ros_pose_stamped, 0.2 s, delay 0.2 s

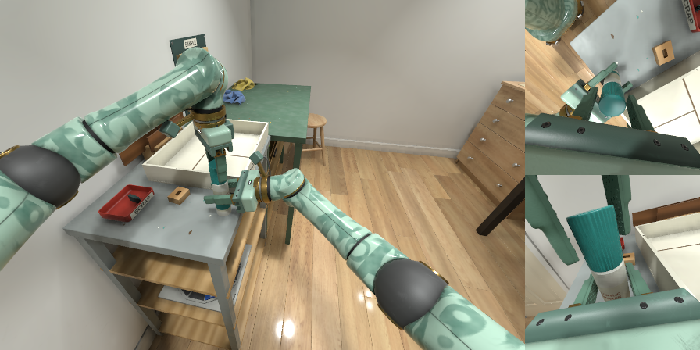R 617 195 71, 0 98 -19, 100 0 1, 47. L 617 173 144, 0 0 -100, 79 62 0, 52. Base. Camera 218 12 444, 79 11 -60, 13 -99 0
right_pose: {position: {x: 0.6169, y: 0.1953, z: 0.0706}, orientation: {x: -0.542, y: -0.548, z: -0.452, w: 0.450}}
right_gripper: {position: 0.0467}
left_pose: {position: {x: 0.6173, y: 0.1734, z: 0.1445}, orientation: {x: 0.438, y: 0.899, z: 0.000, w: 0.002}}
left_gripper: {position: 0.0521}
base: {forward: 0.0000, left: 0.0000, turn_left: 0.000}

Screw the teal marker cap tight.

right_pose: {position: {x: 0.6156, y: 0.1944, z: 0.0713}, orientation: {x: -0.536, y: -0.554, z: -0.447, w: 0.454}}
right_gripper: {position: 0.0748}
left_pose: {position: {x: 0.6169, y: 0.1735, z: 0.1458}, orientation: {x: 0.446, y: 0.895, z: -0.001, w: 0.002}}
left_gripper: {position: 0.0649}
base: {forward: 0.0001, left: -0.0001, turn_left: 0.000}
